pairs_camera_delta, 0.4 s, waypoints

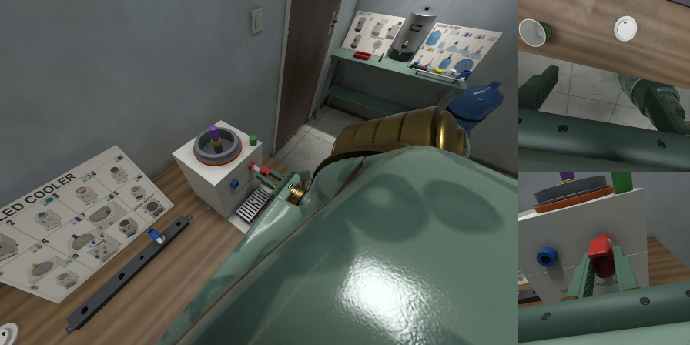R 13 2 585, -79 -50 36, 62 -63 47, 25. L -455 391 112, -1 59 81, 61 -64 47, 110. Base. Camera 671, 0 -60 -80

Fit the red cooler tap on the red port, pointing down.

R: position x=-1 y=+0 z=+0 grip=+22 | L: position x=+0 y=+0 z=+0
